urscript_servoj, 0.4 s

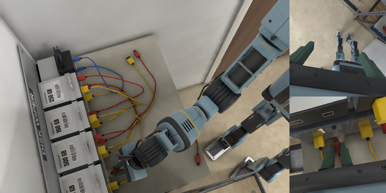R joints 35 0 1 77 -13 -73 21, 600 -307 42, 53 -23 -82, -38 -92 1, 15. L joints 111 50 -74 129 114 -104 83, 292 199 385, 0 0 -100, 0 -100 0, 110. Torso joints 519. Camera 599 -167 1030, -23 -27 -93, -75 66 0
servoj([0.6140, 0.0035, 0.0193, 1.3458, -0.2342, -1.2668, 0.3730]) # right
rq_move(221) # right
servoj([1.9382, 0.8756, -1.2954, 2.2479, 1.9944, -1.8176, 1.4484]) # left
rq_move(0) # left
set_torso([0.519])

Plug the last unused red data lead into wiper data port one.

servoj([0.6160, 0.0112, 0.0228, 1.3479, -0.2310, -1.2511, 0.3701]) # right
rq_move(255) # right
